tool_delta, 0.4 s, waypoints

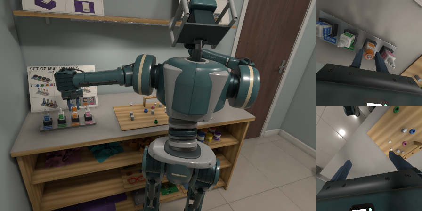R 229 407 1162, 0 100 0, -99 0 17, 110. L -461 564 1021, 0 100 0, 84 0 55, 34. Base. Camera 663, 3 44 90, 100 -8 0

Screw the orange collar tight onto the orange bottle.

R500500500 L501500499500500441500 B500500500
